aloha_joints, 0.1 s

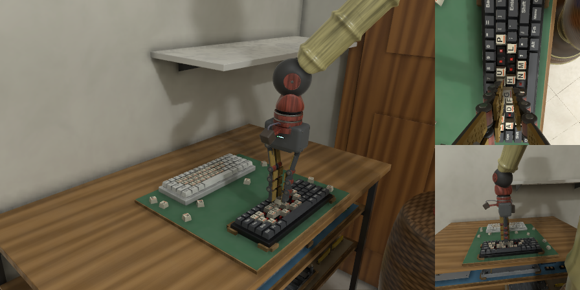R joints -42 -3 35 107 0 41 118, 358 303 76, 0 1 -100, -97 -25 0, 14. Torso joints 95. Camera -173 912 512, 73 -57 -37, -61 -79 2
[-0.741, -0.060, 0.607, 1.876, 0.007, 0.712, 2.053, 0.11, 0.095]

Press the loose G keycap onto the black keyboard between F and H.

[-0.750, -0.062, 0.615, 1.884, 0.006, 0.698, 2.140, 0.08, 0.095]
